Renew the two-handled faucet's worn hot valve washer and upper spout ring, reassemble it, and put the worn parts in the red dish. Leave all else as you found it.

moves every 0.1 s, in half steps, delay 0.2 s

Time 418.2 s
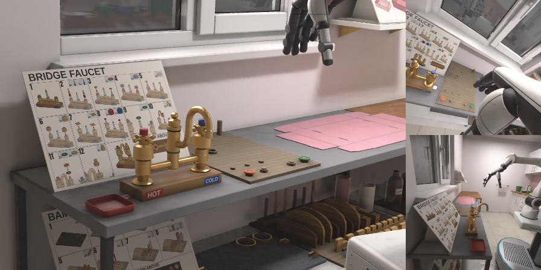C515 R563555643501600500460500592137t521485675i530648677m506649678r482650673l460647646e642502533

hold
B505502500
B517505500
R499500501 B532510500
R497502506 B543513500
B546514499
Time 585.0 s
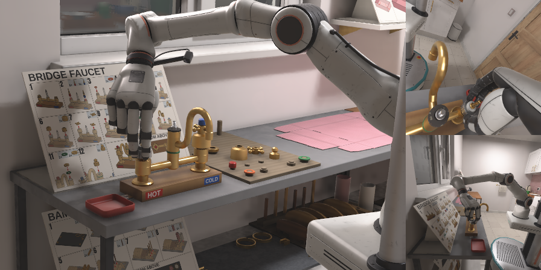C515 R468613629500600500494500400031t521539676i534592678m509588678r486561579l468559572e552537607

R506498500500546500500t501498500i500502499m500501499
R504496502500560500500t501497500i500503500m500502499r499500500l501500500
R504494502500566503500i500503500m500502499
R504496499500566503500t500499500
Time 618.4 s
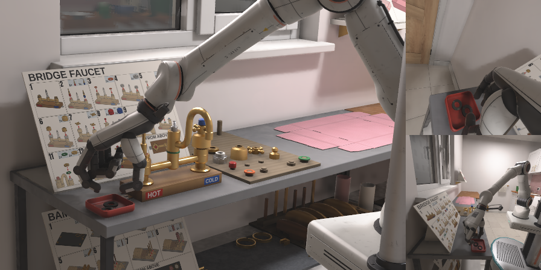C515 R453630608499600491400500505023t524535655i524597657m509562604r486557592l469557582e571512585

R509398539m500500501r500500501l501499501
R510398540l501499501
R511398541l501499501
R520406545499502499500
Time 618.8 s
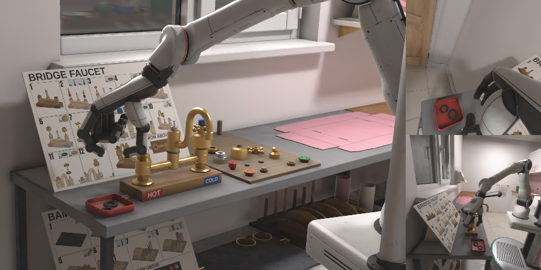C515 R455609615499600491400499505023t524536655i524598657m509562605r486557594l469556584e578508584

R536420556
R554444567
R567468572
R577488573
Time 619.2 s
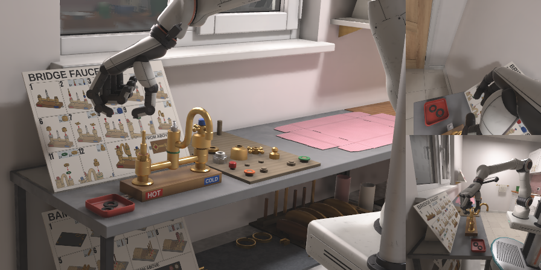C515 R461591626499600491400499506023t524536655i524598657m509562605r486557594l470555584e584506585

R581498572
R582500574
R581500572
R582500574
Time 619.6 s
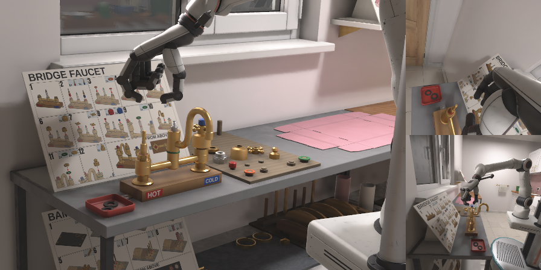C515 R477588641498600491400499506023t524536655i524598657m509562606r486557594l470555584e591504587

R579498574
R579500574
R581504572
R583508568
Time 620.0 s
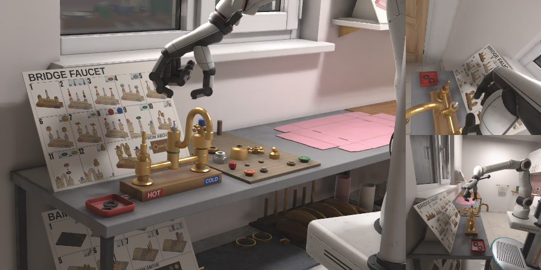C515 R494588656498600491400499506023t524536655i524598657m509562606r486557594l470555584e595504590

R584524558
R582544544
R576566522
R566580504
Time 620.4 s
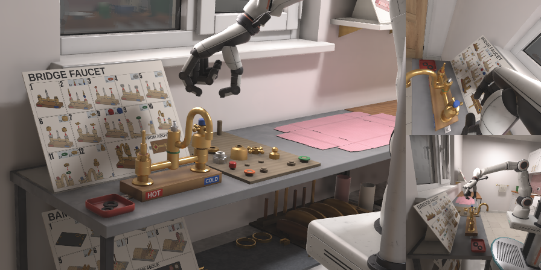C515 R512592670499600491400499506023t524536655i524598657m509562606r486557594l470555584e599504593

R562586494
R561586492501500499500
R554576491
R547564492
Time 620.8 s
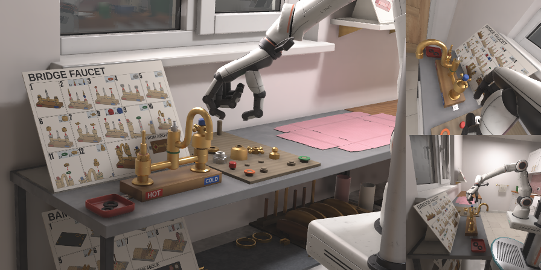C515 R525607671499600490400500506023t524536655i524598657m509562606r486557594l470555584e600504594

R533544494
R521528497
R510512499
hold
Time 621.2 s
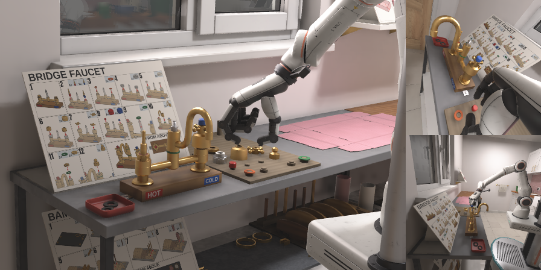C515 R535622669499600491400500506023t524536655i524598657m509562606r486557594l470555584e602505597

hold
hold
R502506496
R500518494
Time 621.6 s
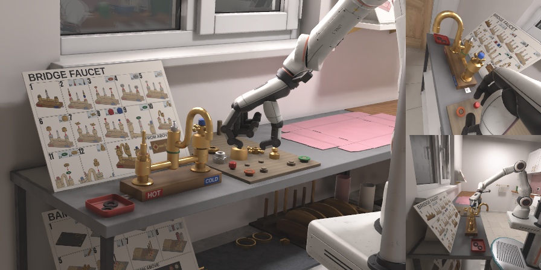C515 R535623669499600491400500506023t524536655i524598657m509562606r486557594l470555584e602505597

R499534490
R499544487
R499546490
R500544494
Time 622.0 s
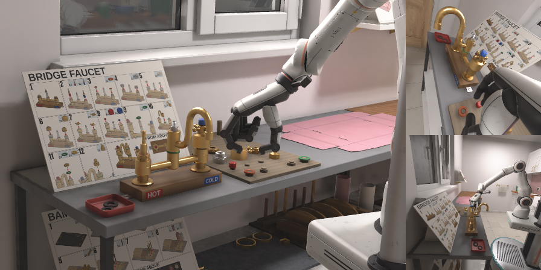C515 R535629667500600491400500506023t524536655i524598657m509562606r486557594l470555584e600506599

R500532497
R501520499
R501508499
hold
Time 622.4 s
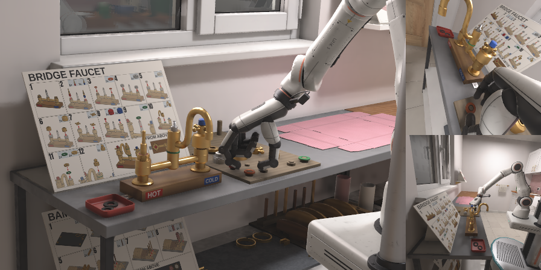C515 R535637667500600490400500506023t524536655i524598657m509562606r486557594l470555584e599508603

hold
Rt500503500i500497500
Rt500505500i500495500
Rt500505500i501495500
Ri501495500
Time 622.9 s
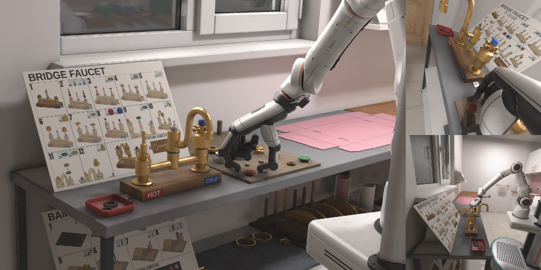C515 R535638667500600491400500506021t524537655i524596657m509562606r486557594l470555584e599508603

Ri501495500
Rt500502500i500495500
Rt500502500i500495500
Rt500503500i500495500
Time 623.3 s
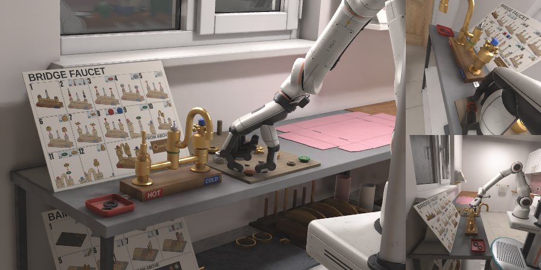C515 R535638666500600491400500506013t524541655i525589657m509562606r486557594l470555584e599508603

Rt500504500i501494500
Rt500500499i500499499
Rt500502498i500497498m500500498r500500498l500501498
Rt500503498m500499495r500500496l501500496
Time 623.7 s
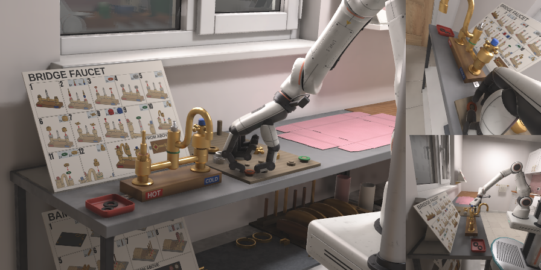C515 R535638667499600491400500506010t524543656i525585658m509562605r486557594l470555584e599508603

Rt501504499i501496499r500500496l501501496
Rm500500495r500500496l501501496
Rm500500495r500500496l500501497
Rm500500496r500501496l500501497
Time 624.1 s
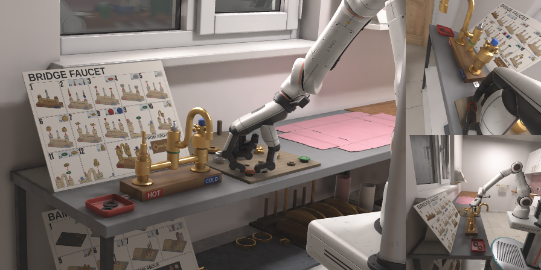C515 R535638667500600491400500506010t524542655i525585657m509561601r486557590l470556580e599508603

Rm500501497r500501497
R501496499
R501486499m500501498r499502498l500500499
R500470500
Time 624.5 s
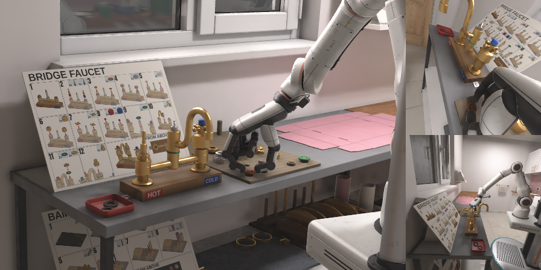C515 R535638667500600491400500506010t525542655i526585657m509562595r486558586l470557577e599508603

R496448501
R486430502
R473420506
R459412508
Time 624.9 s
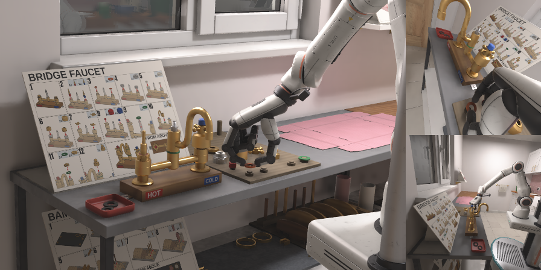C515 R534630667499600491400500506010t525543655i526585657m509563594r485559584l469558576e600505598

R453408511
R452410510
R453412511
R449410510
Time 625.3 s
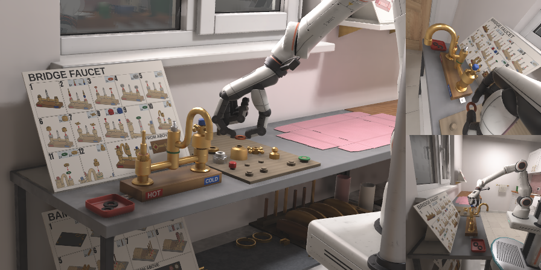C515 R525611669500600491400500506010t525543655i526585657m509563594r485559584l469558576e600504594

R442418497
R436430478
R431454455
R429476438
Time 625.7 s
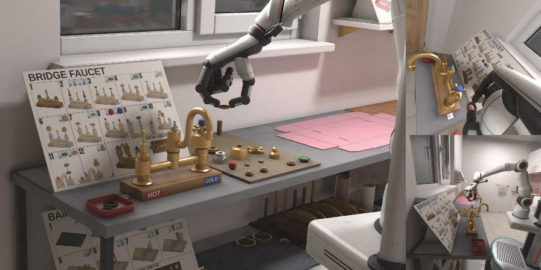C515 R512593670500600491400500506010t525543655i526585657m509563594r485559584l469558576e597504593

R428490428
R429496424
R431500423
R432500424
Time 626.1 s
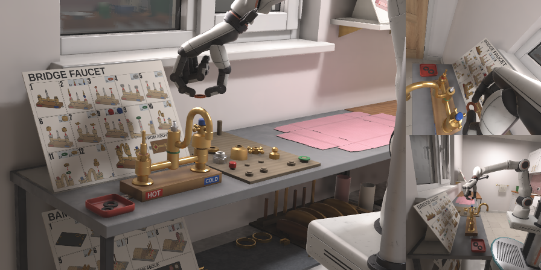C515 R498588659500600491400501506010t525543655i526585657m509563594r485559584l469557576e595504590

R430500425
R430500425
R435508427
R441520434
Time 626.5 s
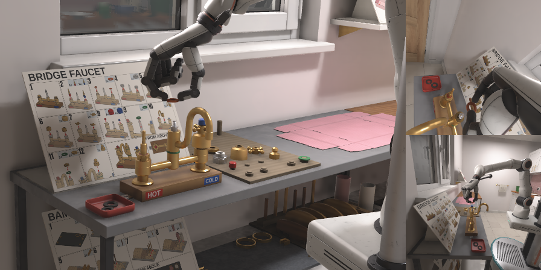C515 R480588641500600491400501506010t525543655i526585657m509563594r485559584l469557576e591504586

R462542456
R485558481
R500554497
R503534500
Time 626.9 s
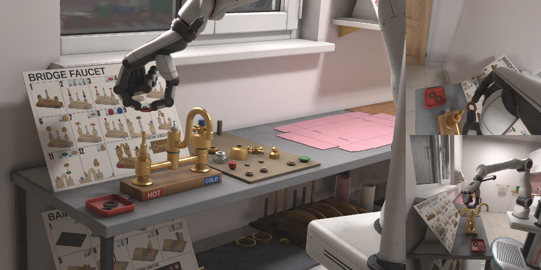C515 R469595630501600491400501506010t525543655i526585657m509563594r485559584l469557576e586505586

R503516500
hold
hold
hold
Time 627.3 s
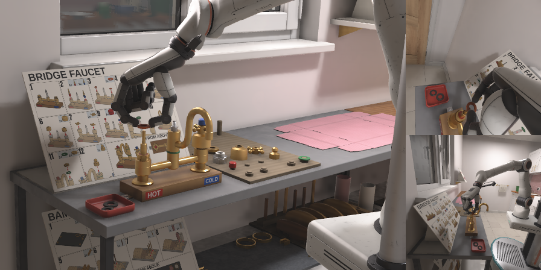C515 R469601630500600491400500506010t525543655i526585657m509563594r485559584l469557576e585506586

R504498499
R506500497
R506504497
R501508499
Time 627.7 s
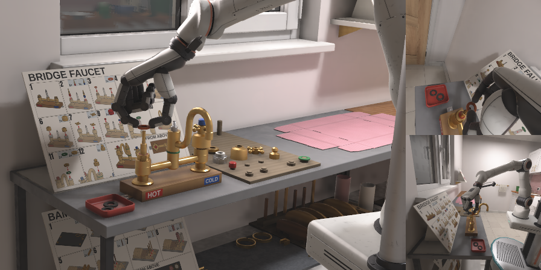C515 R469602630499600491400500506010t525543655i526585657m509563594r485559584l469557576e585506586

R501508499
R501508499
R503508500
R503510500
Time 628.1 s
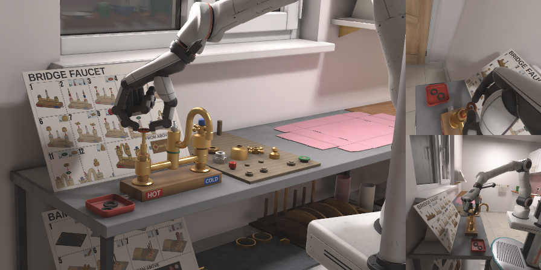C515 R469603630499600491400500506010t525543655i526585657m509563594r485559584l469557576e585506586

R503508500
R503508500
R503508500
R503510497
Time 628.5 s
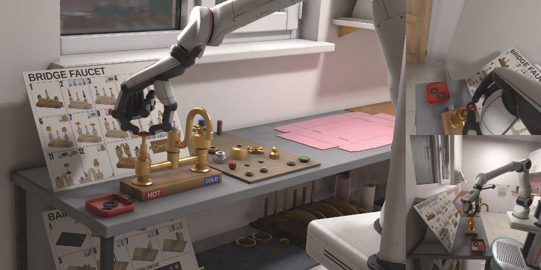C515 R469606630499600491400500506010t525543655i526585657m509563594r485559584l469557576e584506587

R501508499
R501508499
R503508500
R503510500
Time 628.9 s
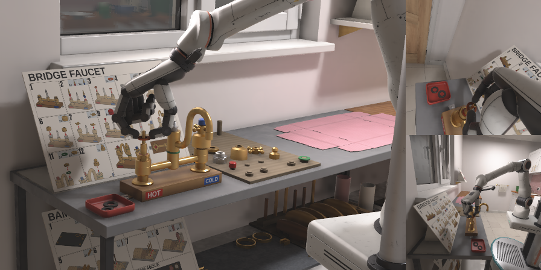C515 R469608630499600491400500506010t525543655i526585657m509563594r485559584l469557576e584507587

R503508500
R501506499
R501504499
R501506499
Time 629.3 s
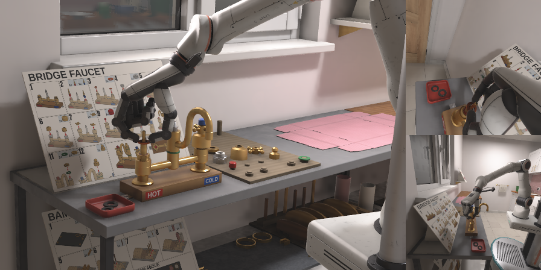C515 R469611630499600491400500506010t525543655i526585657m509563594r485559584l469557576e583507588

R503506500
R504506499
R504506499
R503508500
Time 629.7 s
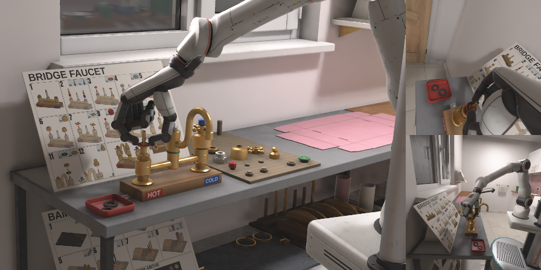C515 R469612630499600491400500506010t525543655i526585657m509563594r485559584l469557576e582507588

R501508499
R501506499
R501506499
R503508500
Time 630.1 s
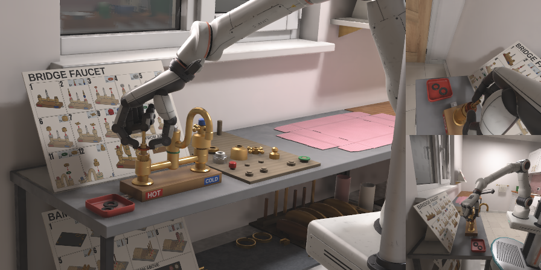C515 R469614630499600491400500506010t525543655i526585657m509563594r485559584l469557576e582508588

R503508500
R503508500
R503506500
hold
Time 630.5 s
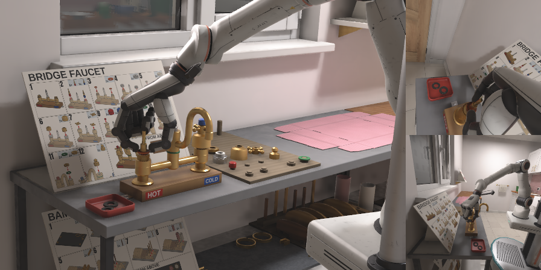C515 R469617630499600491400500506010t525543655i526585657m509563594r485559584l469557576e581508589

hold
R501498499500498500500t501503499i500497498
Rt500501500i500499500
Rt500499500i500501500
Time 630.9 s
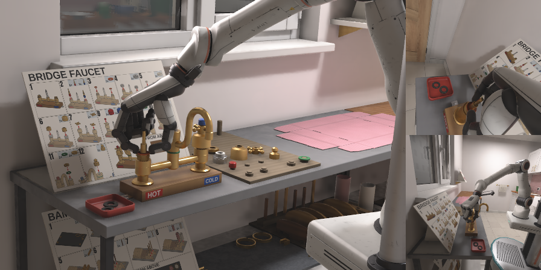C515 R469617630499600491400500505011t525542655i525585657m509563594r485559584l469557576e581508589

Rt500499500i500502500
Rt500497500i500503500
R503496500t499495500i499508500m500499504r500500503l500499502
R503484500t499491499i499512499m500499507r500497504l500500504
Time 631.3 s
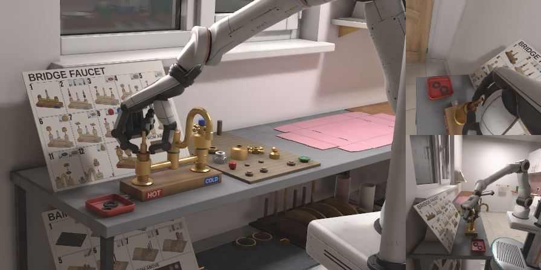C515 R469617630500600491400500505013t525541655i525587657m509563594r485559584l469557576e581508589

R503466500i499510499m500500508r501497505l500500504
R501444499t499497500i499506500m499500506r500498504l500501504
R503424500i499502500m499500504r500500503l501500502
R504406502r500500503l501500502
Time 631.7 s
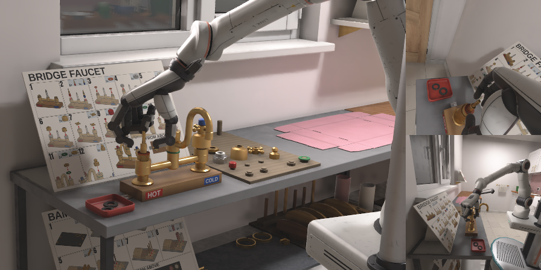C515 R469612630499600491400500505026t524533654i524598656m509562602r486556589l469557580e582508588

R511402509
R534418531m500500501r500501502l500499501
R556444554l500499501
R571474570
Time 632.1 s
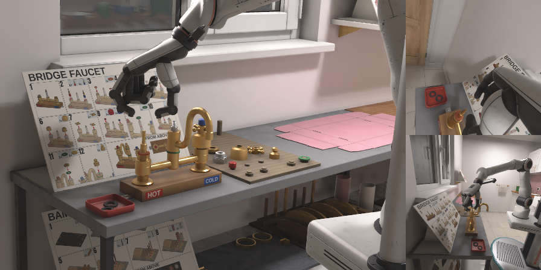C515 R472592633499600492400499505026t523533655i523600656m508562605r486556593l469557583e589504585

R575492578l501499501
R578502578
R577500576
R578500578
